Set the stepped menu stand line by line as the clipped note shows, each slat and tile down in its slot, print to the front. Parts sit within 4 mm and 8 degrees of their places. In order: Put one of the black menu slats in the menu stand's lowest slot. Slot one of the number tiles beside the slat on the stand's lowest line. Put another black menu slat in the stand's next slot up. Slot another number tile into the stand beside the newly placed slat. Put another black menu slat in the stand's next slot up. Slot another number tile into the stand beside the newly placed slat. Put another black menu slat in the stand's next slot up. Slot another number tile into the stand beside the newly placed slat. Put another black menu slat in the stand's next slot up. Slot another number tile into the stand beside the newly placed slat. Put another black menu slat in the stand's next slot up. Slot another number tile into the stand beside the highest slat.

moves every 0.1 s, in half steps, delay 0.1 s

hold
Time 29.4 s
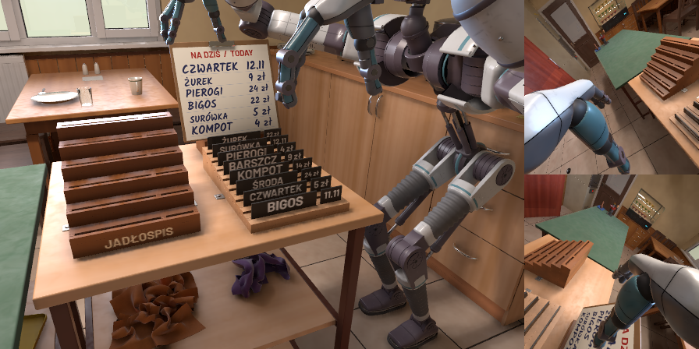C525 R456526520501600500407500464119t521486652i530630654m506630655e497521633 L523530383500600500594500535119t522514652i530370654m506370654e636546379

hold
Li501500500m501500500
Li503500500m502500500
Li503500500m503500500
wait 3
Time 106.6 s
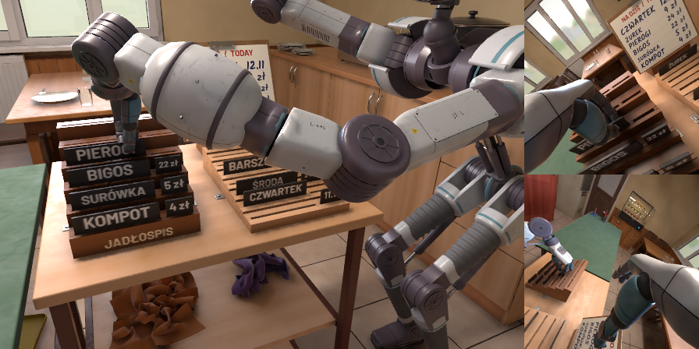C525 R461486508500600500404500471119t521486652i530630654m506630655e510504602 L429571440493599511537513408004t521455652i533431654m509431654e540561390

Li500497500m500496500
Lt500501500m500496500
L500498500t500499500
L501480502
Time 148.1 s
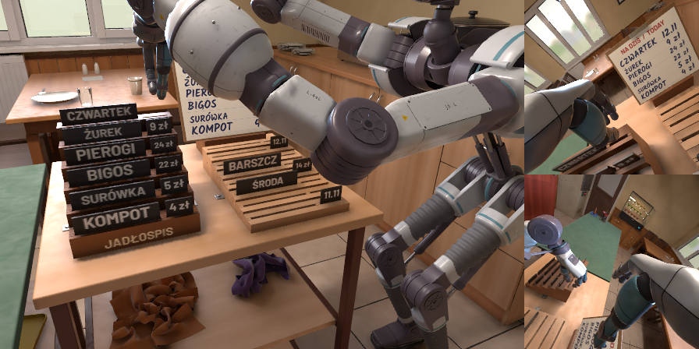C525 R461486508500600500404500471119t521486652i530630654m506630655e510504602 L443550471493599510538512408015t521460653i534424655m509424655e536556395

L587542544
L587542544
L587542544504500498500e531548472
L587542544
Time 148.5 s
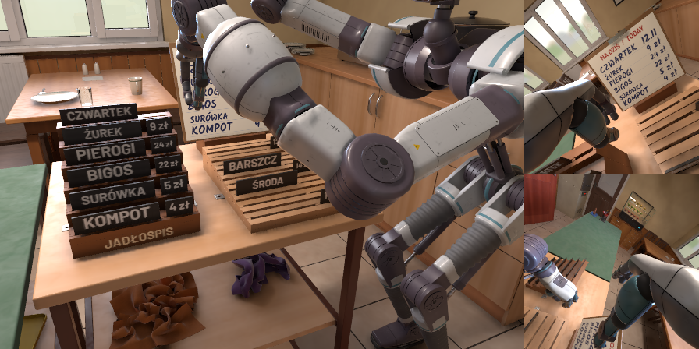C525 R461486508501600499404500471119t521486652i530630654m506630655e510504602 L465560482493599511539513409015t521460653i534424655m509424655e544571387

L589542543504502498500
L589542543
L587542544503500496500
L584542543
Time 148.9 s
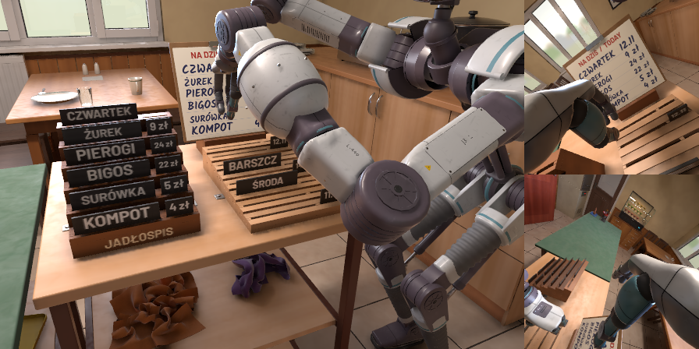C525 R461486508501600499404500471119t521486652i530630654m506630655e510504602 L481568490493599512539514409015t521460653i534424655m509424655e549578384

L584540543504500498500
L583538540
L577538538e519528492
L565536533
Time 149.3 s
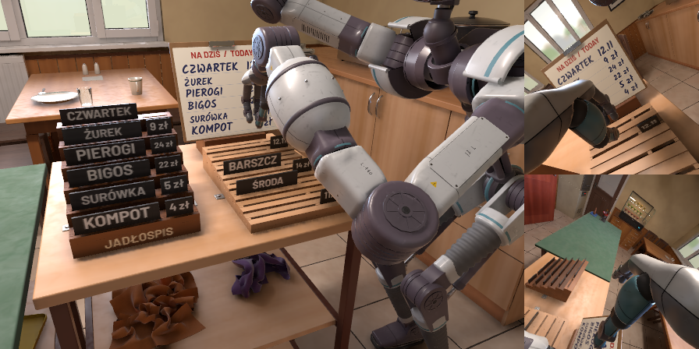C525 R461486508501600499404500471119t521486652i530630654m506630655e510504602 L499576499494599514539515409015t521460653i534424655m509424655e554587382

L555532527
L544530522
L532526517
L518524508
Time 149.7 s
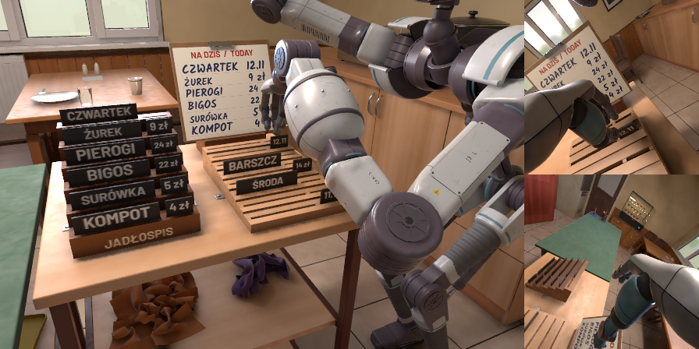C525 R461486508500600499404500471119t521486652i530630654m506630655e510504602 L510583504494599514539515409015t521460653i534424655m509424655e556592382

L508520502
L503514501
L501508502
hold
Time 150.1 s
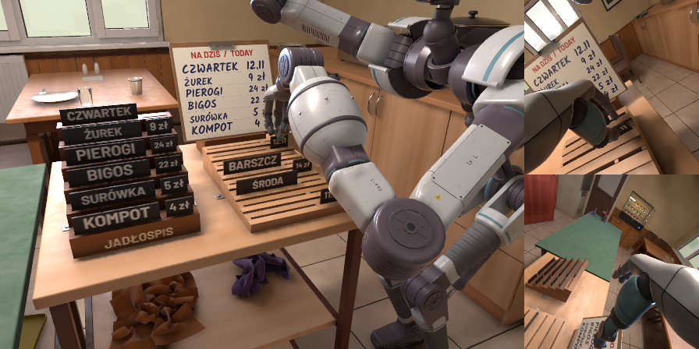C525 R461486508500600500404500471119t521486652i530630654m506630655e510504602 L512587505494599514539515409015t521460653i534424655m509424655e558595382

hold
L499508498i500501500m500501500
L499514498t500496500i500504500m500504500
L499514498i500505500m500505500
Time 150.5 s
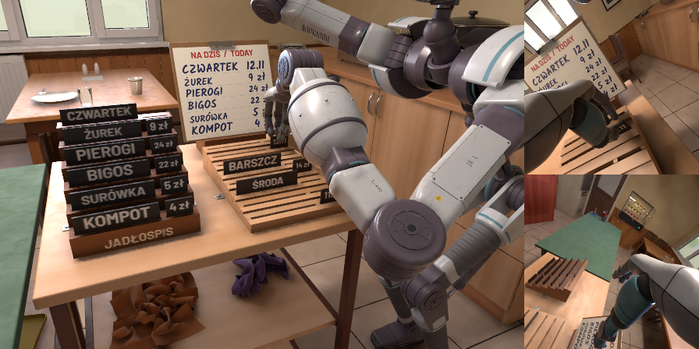C525 R461486508500600500404500471119t521486652i530630654m506630655e510504602 L512589505494599514539515409013t521459653i534426655m509426655e559596381

L500508500t500496500i500505500m500505500
Lt500496500i500505500m500505500
Li500505500m500505500
Lt500496500i500505500m500505500
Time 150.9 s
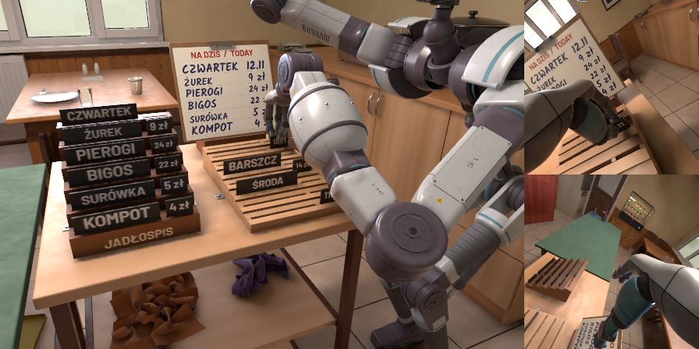C525 R461486508500600500404500471119t521486652i530630654m506630655e510504602 L512589505494599514539515409003t521455653i534431655m509431655e559596381

Lt501493498i499503499m500503498
L500498500500502500500t502484494i498506497m499506496
L500494500t503477491i497509495m499509494
L499478498
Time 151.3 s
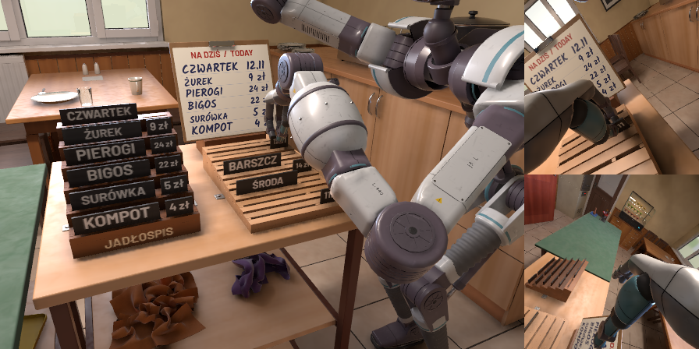C525 R461486508500600500404500471119t521486652i530630654m506630655e510504602 L512589505494599514538515409000t521453653i534433655m509433654e559596381

L494462497t503479492i498511496m499511495
L470450487
L445446473
L425446461499500503500
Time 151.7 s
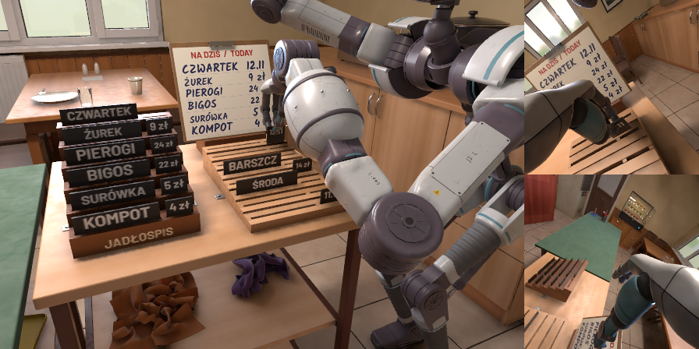C525 R461486508500600500404500471119t521486652i530630654m506630655e510504602 L508581503494599514538515409000t521453652i534433654m508433654e556592382

L417450456497498504500
L415452455497498506500
L416452457497500506500
L416454457495500507500
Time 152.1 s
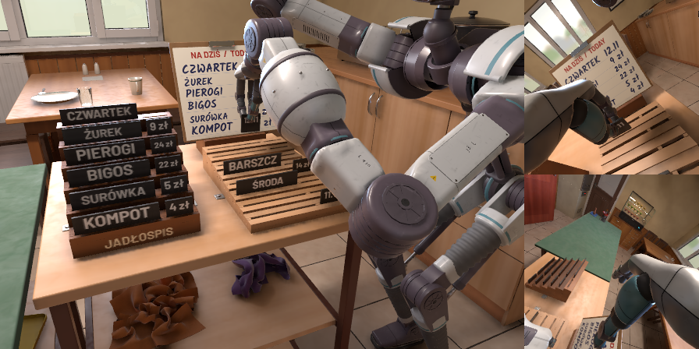C525 R461486508500600500404500471119t521486652i530630654m506630655e510504602 L490570494491599513538515409000t521453652i534433654m508433654e552583382

L415452455495500507500
L415454455496500509500
L416454457496500509500
L415454455496498509500e478450510
